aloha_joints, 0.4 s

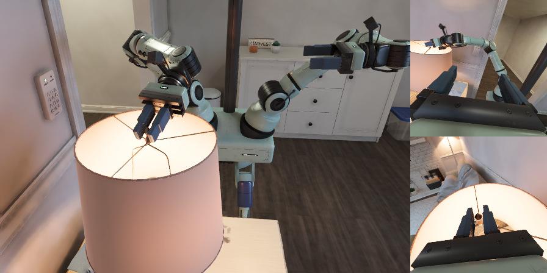R joints 22 28 62 85 74 -60 75, 591 -181 1207, 88 -25 -39, -27 -96 0, 22. L joints -77 -29 -70 90 38 91 98, 271 207 1287, -4 -100 -7, -100 4 6, 94. Torso joints 317. Camera 1123 -27 1511, -86 -5 -50, -7 100 1
[-1.352, -0.508, -1.221, 1.578, 0.664, 1.587, 1.708, 1.00, 0.382, 0.489, 1.074, 1.479, 1.283, -1.041, 1.307, 0.23, 0.317]

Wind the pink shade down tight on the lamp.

[-1.355, -0.507, -1.224, 1.578, 0.663, 1.586, 1.707, 1.00, 0.852, 0.651, 1.548, 1.439, 1.861, -0.624, 0.292, 0.23, 0.317]
